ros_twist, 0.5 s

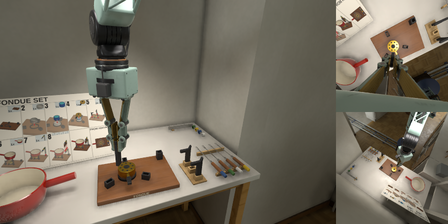R 1002 170 899, 0 -1 -100, -60 -80 1, 9. Camera 462 223 1200, 87 -36 -34, -37 -93 3

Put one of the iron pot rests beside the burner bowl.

twist: {linear: {x: 0.003, y: 0.057, z: -0.066}, angular: {x: 0.00, y: 0.01, z: -0.82}}
gripper: {position: 0.000}
